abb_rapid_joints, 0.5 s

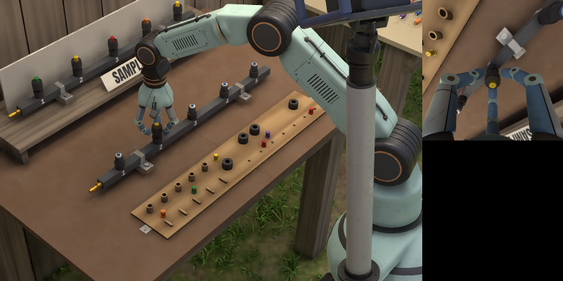R joints -14 39 74 -2 58 3, 565 141 898, 0 1 -100, 98 21 0, 36, tips 0 -26 146, 22 13 146, -22 13 147. Torso joints 236. Base. Camera -495 1148 2109, 49 -57 -65, -75 -66 2
MoveAbsJ [-13.6,38.6,74.5,-2.3,57.6,2.5], vmax, fine, tool0;
g_MoveTo 35.5;
Set_thumb [0.0,-25.7,146.4];
Set_index [22.1,13.0,146.3];
Set_middle [-22.4,13.0,146.6];
Set_torso [236.0];
Set_base [0.0,0.0,0.0];

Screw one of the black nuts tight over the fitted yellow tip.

MoveAbsJ [-13.6,38.4,74.7,-2.4,57.3,-57.2], vmax, fine, tool0;
g_MoveTo 35.6;
Set_thumb [0.0,-25.2,146.4];
Set_index [22.2,13.2,146.3];
Set_middle [-22.6,12.7,146.5];
Set_base [-0.2,0.1,0.0];
